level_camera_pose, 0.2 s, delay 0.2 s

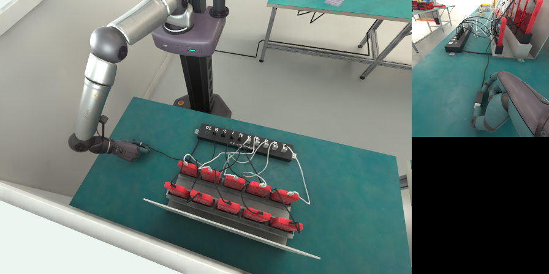R -316 744 344, 30 82 49, 86 -1 -51, 20, tips 17 22 107, 17 70 107, 6 44 63, -10 41 57, -22 42 51. Base. Camera 754, -5 89 45, 100 6 0
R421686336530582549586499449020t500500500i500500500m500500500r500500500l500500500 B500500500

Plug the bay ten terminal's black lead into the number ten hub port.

R425682339520596521579497439005t500504498i501495499m500500502r500502501l500499501
